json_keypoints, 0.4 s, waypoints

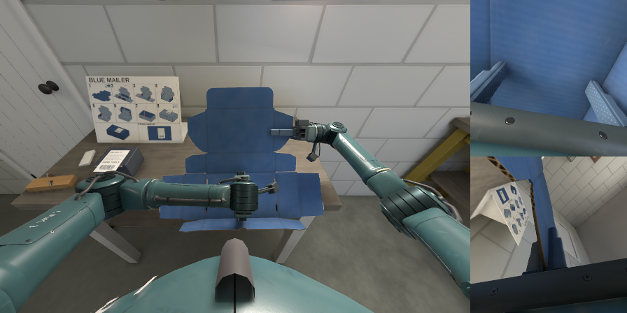R 584 -131 1024, 1 100 1, -84 0 55, 2. L 434 -20 871, 57 0 -82, -82 -2 -57, 110. Base. Head 0 43. Camera 111 0 1350, 73 0 -68, 0 -100 0
{"right": {"points": [582.3, -251.3, 1022.1, 593.0, -131.4, 1017.6, 574.3, -131.3, 1029.8]}, "left": {"points": [365.5, -19.5, 969.3, 381.0, -21.6, 833.7, 487.5, -18.5, 908.2]}, "base": [0.0, 0.0, 0.000], "head": [-0.001, 0.750]}

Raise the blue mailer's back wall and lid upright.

{"right": {"points": [579.8, -250.4, 1002.4, 590.2, -130.5, 999.6, 572.2, -130.4, 1008.8]}, "left": {"points": [409.3, -18.2, 970.7, 383.8, -20.5, 836.7, 507.6, -17.4, 876.1]}, "base": [0.0, -0.7, 0.001], "head": [0.000, 0.750]}
